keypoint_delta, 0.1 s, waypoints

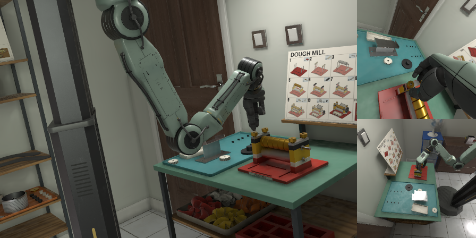R 238 363 1477, 0 100 0, 21 0 98, 33, tips 19 30 149, 31 82 150, 8 82 150, -13 48 80. Base. Camera 1300, -3 20 98, 99 16 0

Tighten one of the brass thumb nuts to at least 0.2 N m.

R500501501504500495497500505t500500500i500500500m501500500r500500500 B500500500
